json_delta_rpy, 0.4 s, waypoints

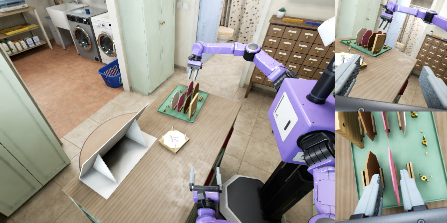R 591 -436 164, 12 46 -88, 96 -27 -1, 31. L 467 285 163, 8 -100 6, -99 -7 13, 94. Base. Camera 542 710 868, 14 -73 -67, -98 -19 -1

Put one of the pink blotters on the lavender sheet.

{"right": {"position": {"x": 2.6, "y": 6.6, "z": -28.1}, "rotation": {"roll": -0.5, "pitch": -0.1, "yaw": 0.0}, "grip": 0.20}, "left": {"position": {"x": 0.3, "y": -0.2, "z": -0.1}}}
